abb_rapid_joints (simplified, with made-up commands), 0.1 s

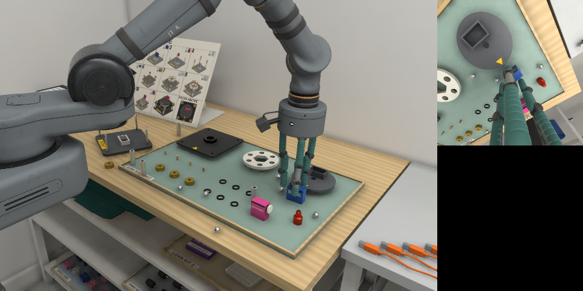R joints 28 5 46 96 -12 45 -49, 539 -290 850, 0 0 -100, 10 -100 0, 38. Torso joints 753. Camera -171 -648 1319, 69 58 -43, 64 -77 1
MoveAbsJ [27.6,4.8,45.8,95.7,-12.1,44.8,-49.1], v10, fine, tool0;
g_MoveTo 37.7;
Set_torso [753.3];

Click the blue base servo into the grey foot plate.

MoveAbsJ [27.4,5.0,47.2,96.0,-11.5,42.6,-48.6], v80, fine, tool0;
